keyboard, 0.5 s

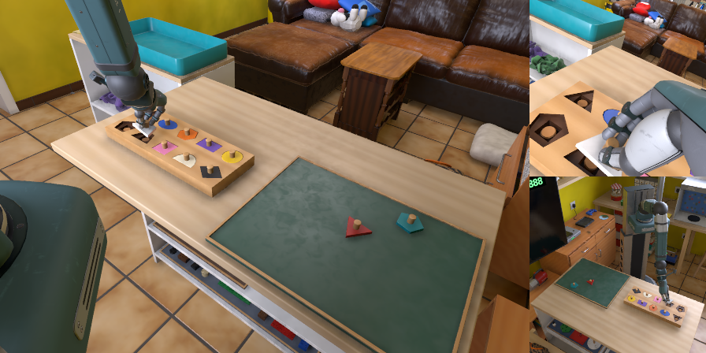R -292 472 772, -38 90 20, 47 0 88, 8, tips 15 34 124, 24 57 125, 6 59 125. Base. Camera 559, 3 64 77, 100 -5 0

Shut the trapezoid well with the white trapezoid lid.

> a10 f8 w6 q1 x8
